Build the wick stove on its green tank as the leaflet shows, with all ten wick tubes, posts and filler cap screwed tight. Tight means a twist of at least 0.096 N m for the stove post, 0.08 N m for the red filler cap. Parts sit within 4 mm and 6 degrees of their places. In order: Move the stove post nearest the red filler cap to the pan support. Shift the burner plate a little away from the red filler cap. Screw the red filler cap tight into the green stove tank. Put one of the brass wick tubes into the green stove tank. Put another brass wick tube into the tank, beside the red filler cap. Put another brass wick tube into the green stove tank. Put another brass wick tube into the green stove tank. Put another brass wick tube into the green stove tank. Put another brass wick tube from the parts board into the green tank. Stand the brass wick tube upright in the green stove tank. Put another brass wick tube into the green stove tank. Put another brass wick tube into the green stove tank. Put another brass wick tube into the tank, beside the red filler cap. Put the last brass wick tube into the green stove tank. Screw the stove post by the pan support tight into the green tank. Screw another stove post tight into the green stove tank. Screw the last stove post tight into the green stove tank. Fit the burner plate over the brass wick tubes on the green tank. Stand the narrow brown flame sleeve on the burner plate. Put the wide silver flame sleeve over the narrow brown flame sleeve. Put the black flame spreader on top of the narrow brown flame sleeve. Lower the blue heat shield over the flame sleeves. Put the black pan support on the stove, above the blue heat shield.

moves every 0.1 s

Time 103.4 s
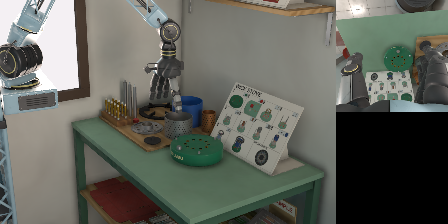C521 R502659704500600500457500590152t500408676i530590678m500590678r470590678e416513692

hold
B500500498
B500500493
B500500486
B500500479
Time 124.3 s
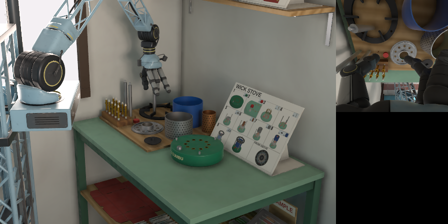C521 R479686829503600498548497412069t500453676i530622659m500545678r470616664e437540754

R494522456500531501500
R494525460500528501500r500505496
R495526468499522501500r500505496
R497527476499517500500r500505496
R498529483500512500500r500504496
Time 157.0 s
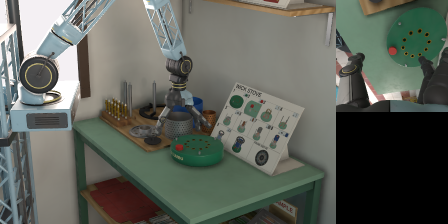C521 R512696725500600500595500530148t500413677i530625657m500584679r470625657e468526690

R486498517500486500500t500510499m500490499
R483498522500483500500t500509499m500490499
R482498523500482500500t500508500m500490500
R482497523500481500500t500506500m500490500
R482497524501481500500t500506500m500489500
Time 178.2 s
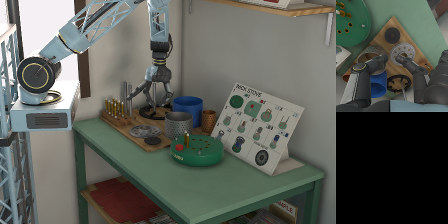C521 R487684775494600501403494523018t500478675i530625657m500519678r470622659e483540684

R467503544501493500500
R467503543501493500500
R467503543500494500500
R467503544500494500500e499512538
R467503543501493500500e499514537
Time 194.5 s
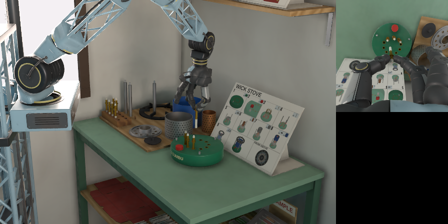C521 R533674729496600505440494580005t500484675i530595676m500512677r470594676e477536653

R513528485500502499500
R509531490
R505532495500501500500
R502527498
R500519499
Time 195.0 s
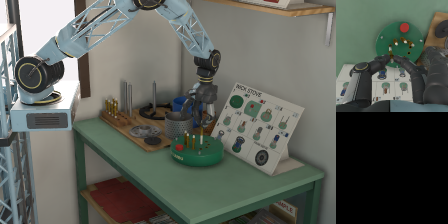C521 R537690724496600505442493581005t500484675i530595676m500512677r470594676e485545653

R499510500
hold
hold
hold
hold
R499503500
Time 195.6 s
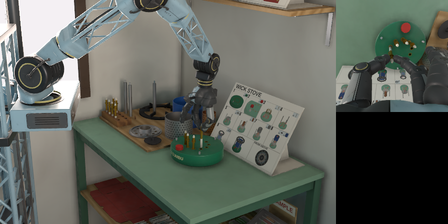C521 R537692724496600505442494581005t500484675i530595676m500512677r470594676e486546653

R499506501
R499508501
R500509501
R500513500
R500517500
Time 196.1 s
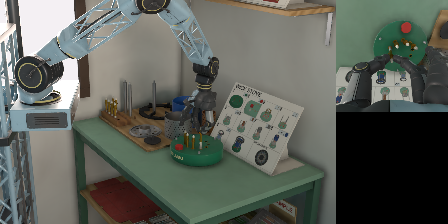C521 R537697724496600505442494581005t500484675i530595676m500512677r470594676e488548655

R500518499
R500516499t500505498m500492497
R499513500t500502499m500497499
R499510500t500499500m500501500
R500505500
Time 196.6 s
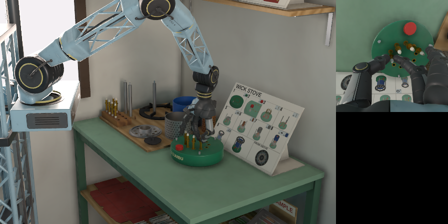C521 R537705724496600505442494581006t500483675i530595676m500513678r470594676e491553656

Rt500499500
Rt500499500m500501500
Rt500497500m500503500
Rt500496500
Rt500497500
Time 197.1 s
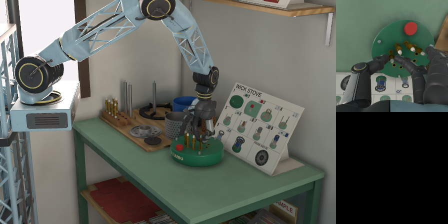C521 R537706724496600505442494581013t500480675i530595676m500516678r470594676e491553656

Ri500513493m500503500r500514493
Ri500517491r500517491
Rt500502501i500527482m500497500r500527482
Rt500503501
Rt500503501
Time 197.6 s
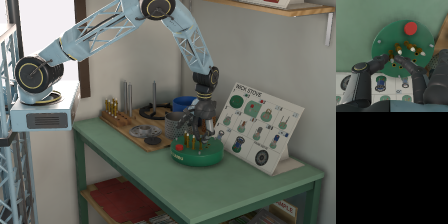C521 R537706724496600505442494581011t500480676i530622659m500515678r470622659e491553656

Rt500505500m500497500
Rt500502499i500501499m500498499
Rt500504498i500497503m500493497r500497503
Rt500507497i500493506m500488495r500493506
Ri500493506
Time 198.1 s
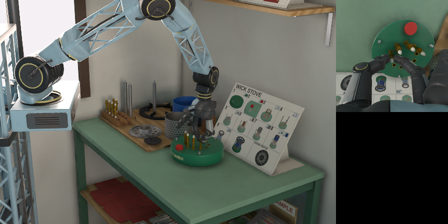C521 R537706724496600505442494581006t500483675i530620661m500512677r470620661e491553656

R500499500t500507497i500492506m500489496r500492506
R500496500i500492506r500492506
Rt500504499i500498502m500495498r500498502
R500501500t500499500i500504497m500501500r500504497
R500504501i500505496
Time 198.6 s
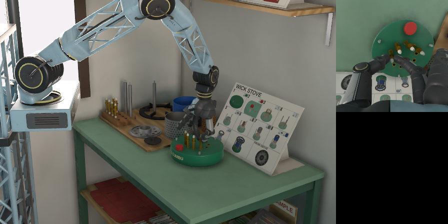C521 R537705724496600505442494581008t500483675i530616665m500513677r470616665e491552656

Rt500499500i500503497m500501500
R500500500t500499500i500505496r500504496
Rt500498500i500505496m500501500r500503497
Rt500497500i500505496m500502500
R500495500t500497500i500503497r500503498
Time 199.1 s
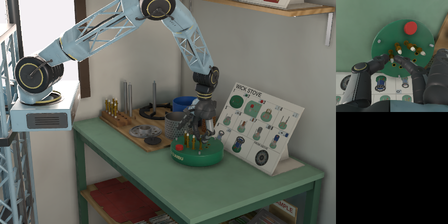C521 R537706724496600505442494581011t500481675i530618663m500515677r470613667e491553657

R500486500i500504497m500503500r500507495e495493495
R498473501t500499500i500505496m500503500r500508493e489485494
R495461504500499500500i500503497r500508493e483478495
R488457513500497500500i500505496m500502501e481474500
R477463523500496500500i500504496r500504496e483476507
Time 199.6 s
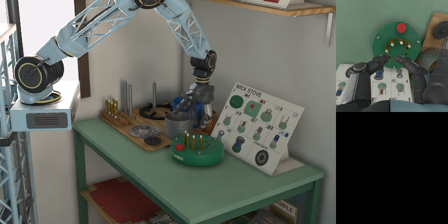C521 R533688728497600505440494580017t500479675i530622660m500519678r470623659e485543655

R468474532499494500500e486481515
R464485538499493500500r500502499e491487520
R462493540500492501500e495491524
R461499539500492501500e498494526
R461501539500492501500
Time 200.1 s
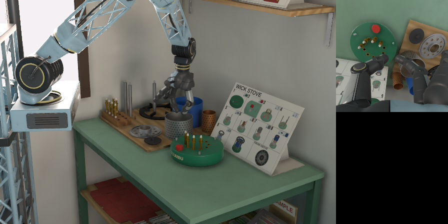C521 R513682748496600504429495571017t500479675i530624657m500519678r470625657e479536666

R461503540500492501500
R461503540501492500500
R461503540501492500500
R461502539500492500500
R461502539500492501500
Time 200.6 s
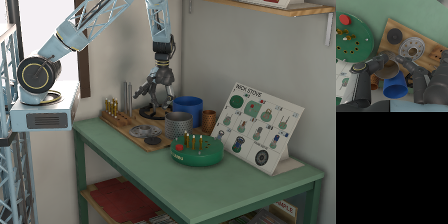C521 R491684770496600503420495559017t500479675i530624657m500519678r470625657e478535683

R461502540500492501500
R461503540501493500500
R461503540501493500500e499506533
R461502539500492500500e499508533
R462502539500492500500
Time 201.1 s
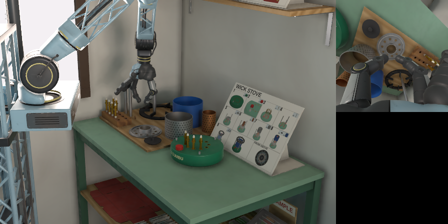C521 R470685791495600502412495547017t500479675i530624657m500519678r470625657e477538702

R461502540501492500500
R460502540501492500500
R461502539500492500500
R461503539500492500500
R461504539501492501500
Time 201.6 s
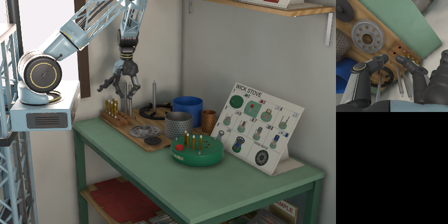C521 R448687812495600501406495533017t500479675i530624657m500519678r470625657e472543723

R464505537501493501500
R469509532501494500500e494517531
R477514522501495500500
R488517511
R497514503
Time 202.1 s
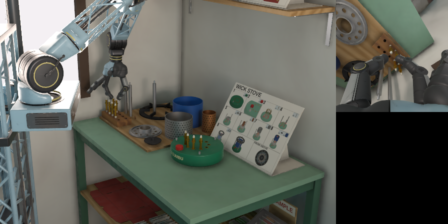C521 R436694825494600501403494525017t500479675i530624657m500519678r470625657e469551738

hold
hold
hold
R500500500
R500501500
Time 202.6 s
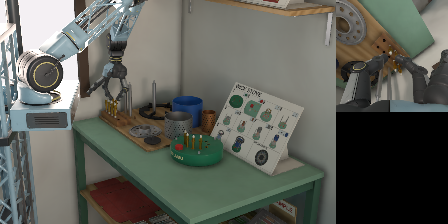C521 R436695825494600502403494525017t500479675i530624657m500519678r470625657e469552739

R500506500
R501512499
R501517499
R500518500t500501501m500498500
R499517500t500504501m500495500
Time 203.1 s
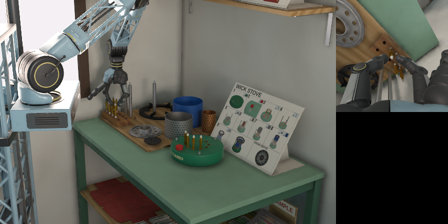C521 R436702825494600502403494525016t500479676i530624657m500518678r470625657e470556741

R500514500t500504500m500495500
R500508499t500506500m500495500
Rt500503499i500499501m500496499r500499501
Rt500506498i500495504m500491497r500496504
R500498500t500508497i500493506m500486494r500493506
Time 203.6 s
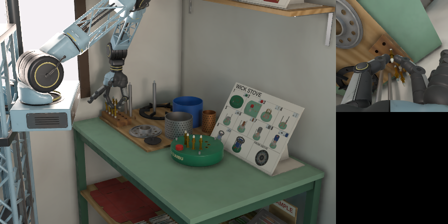C521 R436705824494600502403494525006t500484676i530621659m500513678r470623659e470558743

R500491500i500492506r500492507
R500481499t500509497i500492506r500490507
R501470498i500492506r500493505
R505464496499501500500t500508497i500492505r500494504
R515471486499503500500i500492505r500492505e504482475
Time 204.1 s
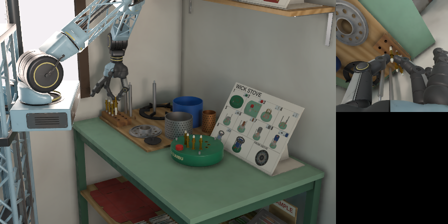C521 R438692823495600502404494526004t500485676i530609668m500512678r470610669e469551738

R527481475500505500500t500507497i500492505m500489496e509484468
R536491467500507500500i500492505m500490496r500494503e511486465
R538495464500507500500i500492504r500495502e512489465
R538498464499507500500t500506498i500492504r500495502
R539498464499508500500i500494503r500494503
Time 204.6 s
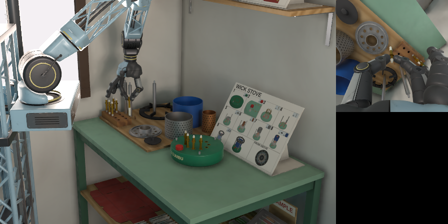C521 R455688807495600502407495537004t500485675i530598674m500512678r470600674e474543719

R539499464500508500500r500494503
R539498463500508500500
R539498463499507500500
R539498464499507500500t500505498m500492497
R539499464500508500500
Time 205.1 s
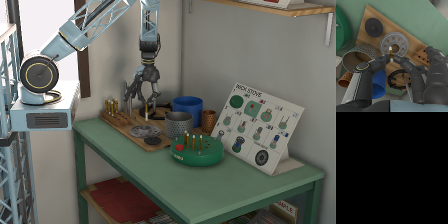C521 R479687786495600503414494551003t500485675i530595676m500512678r470595676e478539701

R539498464500508500500m500493497
R539498464499507500500t500504498r500501499e506500467
R539498465499507500500i500501499
R539499464500508500500r500502499
R539498464500508500500t500505498m500492497r500501500
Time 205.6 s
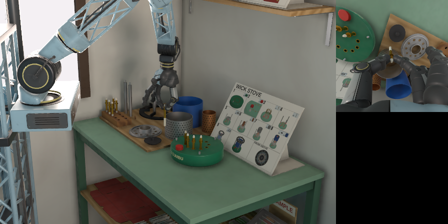C521 R500686767495600504423494563003t500485675i530595676m500512677r470596676e481539683

R539498464500507500500t500506498m500491496
R539498464500507499500i500499501m500490496r500499501
R538498464499508499500
R538498464499508500500
R539499464500508500500m500491497r500499500
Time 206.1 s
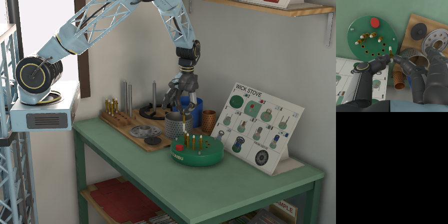C521 R519685750496600504431494572002t500485675i530595676m500511677r470596676e483540669

R540498464500507499500e505507474
R538498465500507499500m500492497e505508475
R537501466500507500500t500505498m500493497e505509480
R532507471500507500500t500504499m500494498e506511486
R525512477499505499500t500503499i500502499m500495498r500502499e507512490
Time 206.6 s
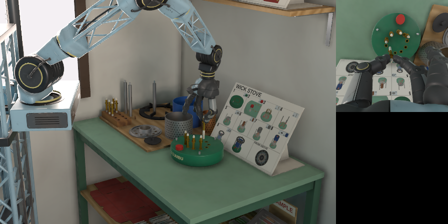C521 R541687730496600505443494582002t500485675i530595676m500511678r470595676e486545657

R513517487499503499500i500504498m500496498r500504498e508512497
R505517496t500502499i500507497r500506497e506509502
R500510500i500508496m500497499r500508496e503504503
Ri500507496r500508496e501500501
Rt500503499m500495498r500505498
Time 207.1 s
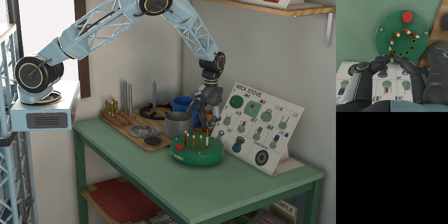C521 R543692728497600504444495583004t500485675i530604672m500512678r470604672e489549656

Rt500504499i500501499r500501500
R500501501i500499501r500498501
R500503502r500499500
R499505503i500499500
R500508503i500500499m500495498
